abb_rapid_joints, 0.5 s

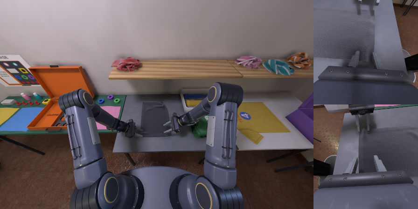R joints -5 54 -18 104 61 50 -151, 442 -65 68, -4 74 -67, 100 5 0, 49. L joints 12 57 -10 104 58 44 -157, 431 123 18, 3 -75 -67, -100 -5 0, 38. Torso joints 522. Base. Head 0 48. Camera 52 0 774, 67 0 -74, 0 -100 0
T_ROB_R: MoveAbsJ [-4.7,54.0,-17.8,103.9,61.0,49.8,-150.6], vmax, fine, tool0;
T_ROB_R: g_MoveTo 48.9;
T_ROB_L: MoveAbsJ [12.0,56.9,-10.2,104.3,57.8,43.8,-157.4], vmax, fine, tool0;
T_ROB_L: g_MoveTo 38.1;
Set_torso [522.2];
Set_base [0.0,0.0,0.0];
Set_head [0.1,47.9];

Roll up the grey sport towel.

T_ROB_R: MoveAbsJ [-4.8,54.0,-17.8,103.9,61.0,49.8,-150.6], vmax, fine, tool0;
T_ROB_L: MoveAbsJ [12.4,57.2,-10.0,104.4,58.0,43.5,-158.0], vmax, fine, tool0;
T_ROB_L: g_MoveTo 30.5;
Set_head [0.3,47.9];
